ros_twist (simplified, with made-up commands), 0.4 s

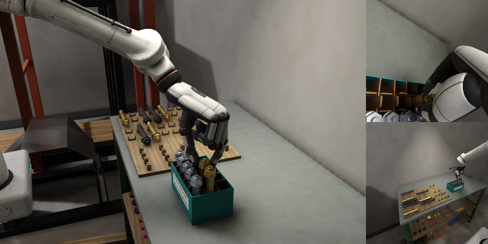R 609 -336 142, -10 -19 -98, 82 -57 2, 9, tips 22 44 176, 22 85 178, 9 64 89, -14 61 80, -31 59 72. Base. Camera 284 -982 553, 35 85 -40, 92 -39 -3

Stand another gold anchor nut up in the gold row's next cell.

twist: {linear: {x: -0.001, y: 0.000, z: 0.002}, angular: {x: 0.00, y: 0.00, z: 0.00}}
gripper: {position: 0.017}
thumb: {thumb_x: -0.001, thumb_y: -0.015, thumb_z: 0.000}
index: {index_x: -0.002, index_y: 0.023, index_z: 0.000}
middle: {middle_x: 0.000, middle_y: -0.001, middle_z: 0.008}
ring: {ring_x: 0.000, ring_y: -0.001, ring_z: 0.002}
little: {little_x: 0.000, little_y: -0.001, little_z: 0.004}
cmd_vel: {linear: {x: 0.000, y: 0.000}, angular: {z: 0.000}}
